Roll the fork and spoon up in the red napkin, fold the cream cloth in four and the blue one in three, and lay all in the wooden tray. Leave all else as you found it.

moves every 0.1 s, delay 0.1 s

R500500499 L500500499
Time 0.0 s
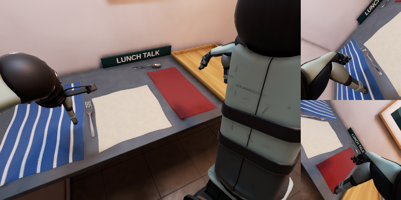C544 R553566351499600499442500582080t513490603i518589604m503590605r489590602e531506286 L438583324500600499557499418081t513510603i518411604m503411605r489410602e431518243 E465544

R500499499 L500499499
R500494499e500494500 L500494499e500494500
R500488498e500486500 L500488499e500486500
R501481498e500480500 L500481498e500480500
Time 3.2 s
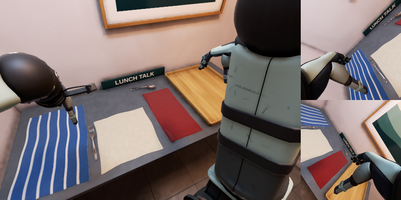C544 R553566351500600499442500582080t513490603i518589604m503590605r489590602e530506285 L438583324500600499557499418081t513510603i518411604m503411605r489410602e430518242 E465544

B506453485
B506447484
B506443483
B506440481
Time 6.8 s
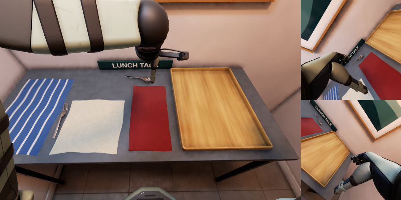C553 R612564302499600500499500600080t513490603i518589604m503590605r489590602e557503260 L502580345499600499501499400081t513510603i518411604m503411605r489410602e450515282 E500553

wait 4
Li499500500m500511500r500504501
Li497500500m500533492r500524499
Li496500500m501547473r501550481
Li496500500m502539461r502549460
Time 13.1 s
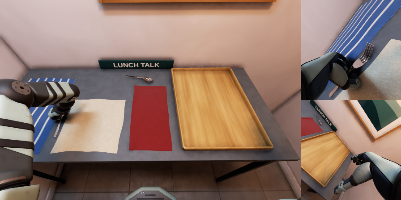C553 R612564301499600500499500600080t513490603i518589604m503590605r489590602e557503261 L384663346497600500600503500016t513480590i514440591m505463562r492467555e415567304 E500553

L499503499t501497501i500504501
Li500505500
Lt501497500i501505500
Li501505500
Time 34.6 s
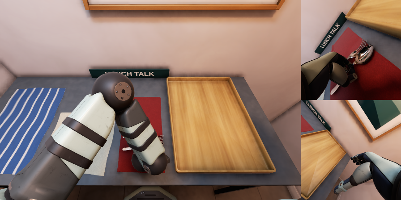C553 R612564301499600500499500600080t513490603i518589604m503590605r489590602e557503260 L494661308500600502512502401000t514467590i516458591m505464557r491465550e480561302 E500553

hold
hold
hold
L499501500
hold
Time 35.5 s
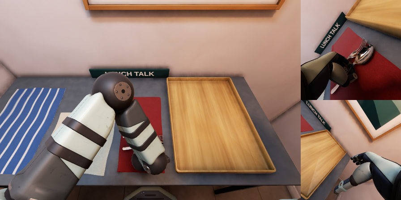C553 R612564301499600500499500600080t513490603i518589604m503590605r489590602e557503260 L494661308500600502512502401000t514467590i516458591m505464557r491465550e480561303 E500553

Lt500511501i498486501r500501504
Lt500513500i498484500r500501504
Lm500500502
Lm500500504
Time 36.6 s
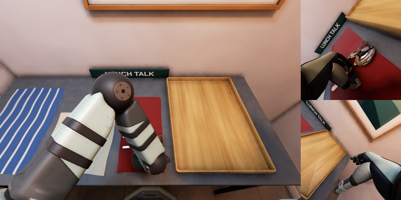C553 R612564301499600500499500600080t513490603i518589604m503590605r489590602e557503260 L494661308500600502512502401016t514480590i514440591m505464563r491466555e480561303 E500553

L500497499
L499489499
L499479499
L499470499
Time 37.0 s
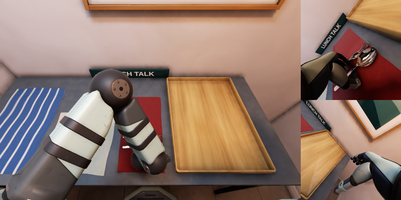C553 R612564301499600500499500600080t513490603i518589604m503590605r489590602e557503260 L494658308500600502512502401016t514480590i514440591m505464563r491466555e479559302 E500553

L499464499
L499470499e491468492
L499485499
L500497499
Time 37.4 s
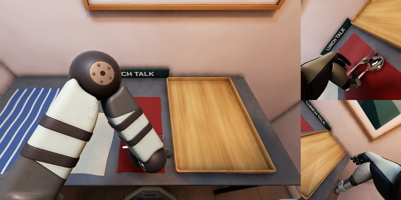C553 R612564301499600500499500600080t513490603i518589604m503590605r489590602e557503260 L494645308500600503512503401016t514480590i514440591m505464563r491466555e475546300 E500553

hold
hold
B496502500
B484506500
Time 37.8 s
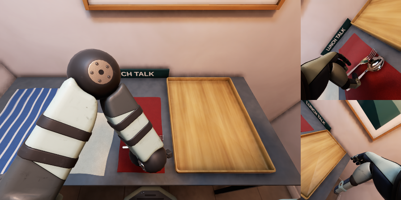C553 R612564301499600500499500600080t513490603i518589604m503590605r489590602e557503260 L494645308500600503512503401016t514480590i514440591m505464563r491466555e475545299 E500553

B469512499
B456516499
B452518499
B455517500
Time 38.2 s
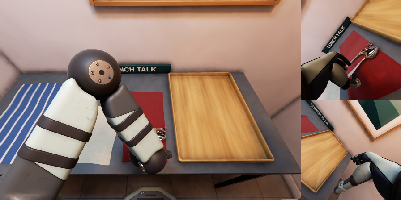C553 R612564301499600500499500600080t513490603i518589604m503590605r489590602e558503262 L494645307500600502512503401016t514480590i514440591m505464563r491466555e476545302 E500553

B467513500
B482506500
hold
hold
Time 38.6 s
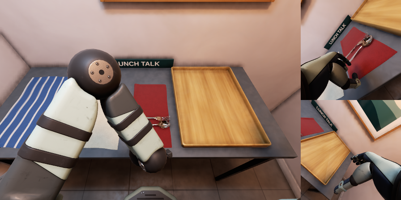C553 R612563302499600500500500600080t513490603i518589604m503590605r489590602e558503262 L494645308500600503512503401016t514480590i514440591m505464563r491466555e476545301 E500553

hold
hold
hold
hold
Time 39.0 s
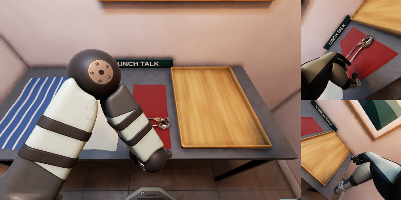C553 R612564301499600500499500600080t513490603i518589604m503590605r489590602e557503260 L494645308500600503512503401016t514481590i514440591m505464563r491466555e475545299 E500553

hold
hold
hold
hold
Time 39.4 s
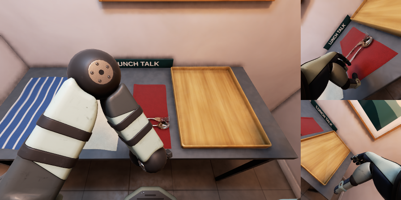C553 R612564301499600500499500600080t513490603i518589604m503590605r489590602e557503260 L494645308500600503512503401016t514481590i514440591m505464563r491466555e475545299 E500553

Li500500501
Lt500503504i500496506m500500505r500500502
Lt500512512i500486513m499494522r500502514
Lt501523513i501476512m498473538r499486538
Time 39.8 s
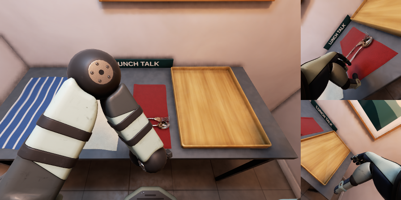C553 R612564301499600500499500600080t513490603i518589604m503590605r489590602e557503260 L494645308500600503512503401019t514482593i514438596m505464566r491467557e475545300 E500553

Lt501526508i503479506m499453535r498458544
Lt499517502i502487500m500457520r498445530
Lt498508499i503494499m499471504r499462510
Lt498503499m499487499r500481499
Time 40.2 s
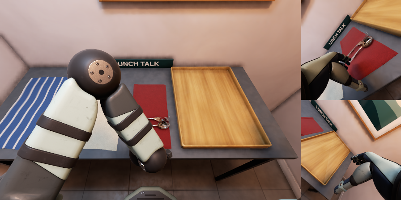C553 R612564301499600500499500600080t513490603i518589604m503590605r489590602e557503260 L494645308500600503512503401080t514508604i516412605m504419606r489424604e475545300 E500553

Lr500491498
Lm500497500r500494499
hold
hold
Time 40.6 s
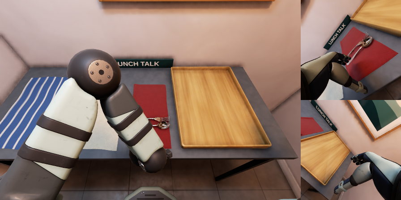C553 R612564301499600500499500600080t513490603i518589604m503590605r489590602e557503260 L494645308500600503512503401081t513510603i518410604m503410605r489410602e475545300 E500553

hold
Re500498492
Re500496485
R496504500t500502501i500498501m500498500r500498500 Lt500493501i500503501m500503500r500503500
R486516507499499500500t500506501i500494501m500494500r500494500 L498500500499502500500t500489501i500506501m500506500r500506500
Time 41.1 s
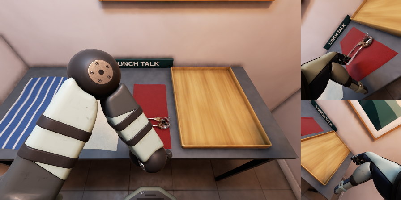C553 R612564301499600500499500600080t513490603i518589604m503590605r489590602e557502257 L494645308500600503512503401081t513510603i518411604m503410605r489410602e475545300 E500553

R475528515t500509501i500491501m500491500r500491500 L496500502498503500500t500487501i500509501m500509500r500509500
R467536521498498500500t500510500i500490500m500489500r500490500 L494500503498504499500t500488500i500510500m500510500r500510500
R465538522498498500500t500510500i500490500m500489500r500490500 L494500503498504499500t500494500i500510500m500511500r500511500
R465540521498498500500t500510500i500490500m500489500r500489500 L495499502498504500500t500494500i500510500m500511500r500511500
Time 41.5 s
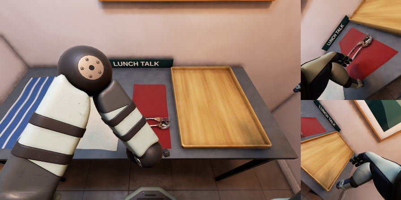C553 R602575308499600497497503600065t513500604i518578605m503579605r490579602e551504263 L493645308500600500507500400061t513495604i518422605m503421605r489421602e471544301 E500553

R465540520499498500500t500504500i500498500m500499500r500493500 L496499502498504500500t500495500i500505500m500505500r500505500
R466540521499498500500i500501500m500499500r500499500 L495499502498505499500t500496500i500505500m500505500r500504500
R465540521498498500500t500503500i500498500m500497500r500499500 L495499502497505499500t500495500i500502500m500501500
R465540521498498500500t500504500i500497500m500498500r500498500e482516519 L495499502497504500500t500500501i500501500r500501500
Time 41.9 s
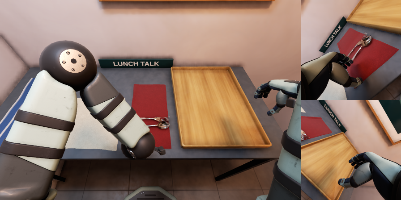C553 R588592317499600495495505600054t513506604i518573605m503573605r490572602e542510274 L491644310501600497501497400048t513490604i518430605m503429605r489429602e463543303 E500553

R465539520498497500500t500513499i500492499m500497499e488510511 L495500502498504500500t500501500m500501500
R464540518t500501500i500499500m500498500e493505506 L495500501498504500500t500501500i500501500m500502500r500501500
R463540515499498500500i500499500e496504504 L495500501497504500500
R461539511498498500500t500496500i500501500e498504505 L494501502497504499500
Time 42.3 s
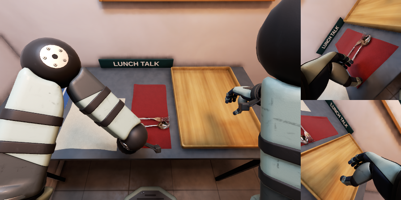C553 R573609325500600492492508599043t513513604i518568605m503570605r490570602e536515279 L489644310500600493495493400047t513490605i518431605m503431605r489430602e455542304 E500553

R459538506497497500500e499504505 L494502502497504499500
R457537500498497500500e499505506 L494503501498504500500
R457536495498497501500e499506506 L494503501498504500500
R456534490498498501500e500506507 L494504500497504499500
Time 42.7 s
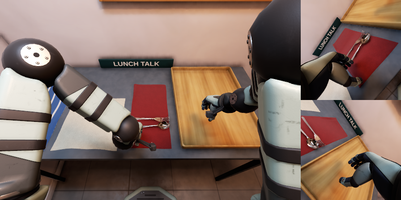C553 R556624327500599488488512599045t513510604i518568605m503569605r490570602e536517282 L487644311500599489489489401046t513490605i518431605m503431605r489431602e447543304 E500553

R455533486497498501500e500507508 L493505500497503499500
R455531483497497500500e499508510 L493505500497503500500
R455531480497497500500e497512511 L494505500497503500500
R456530479497497501500e495515513 L494505500497503500500
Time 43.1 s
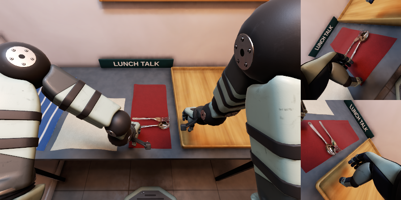C553 R538637321500599484484516597046t513510604i518568605m503569605r490570602e536520285 L484646312500599484484484403046t513490605i518431605m503431605r489431602e439545305 E500553

R456529479497497501500e495518516 L494506499497503499500
R459527481498497501500e497520518 L494505500498503499500
R466522484498498501500e499520516 L495505500498502500500
R481513490e500512510
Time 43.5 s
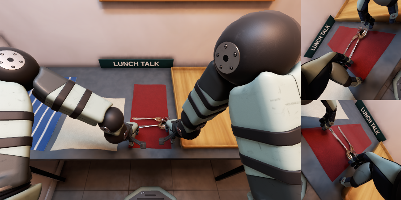C553 R521649313500598480480520596046t513510604i518568605m503569605r490570602e534527292 L482648312501598480479481404046t513490605i518431605m503431605r489431602e432547305 E500553

hold
hold
hold
hold
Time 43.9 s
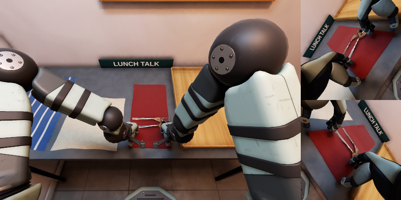C553 R517651312499598479479520596046t513510604i518568605m503569605r490570602e534530294 L481648312500598479479480404046t513490605i518431605m503431605r489431602e431548305 E500553

hold
R501501499
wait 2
R501510494506500499500e495511506 L501510496506500500500
R502518490511500500500e489524512 L503520493511500500500
R501521491511499500500e488530515 L503523493511500500500
